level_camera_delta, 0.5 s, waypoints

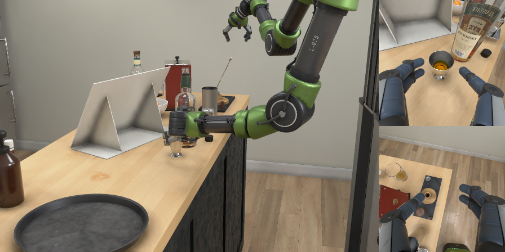R 226 231 2199, 4 78 63, 100 -8 3, 67, tips 0 -43 145, 12 42 146, -12 42 146. L -38 499 1495, -34 50 80, 92 0 39, 68, tips 0 43 145, 12 -42 146, -12 -42 146. Base. Camera 1491, 0 29 96, 100 1 0

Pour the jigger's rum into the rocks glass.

R500500500500500500501t500500500i500501500m500501500 L491520520500500500501t500500500i500500500m500500500
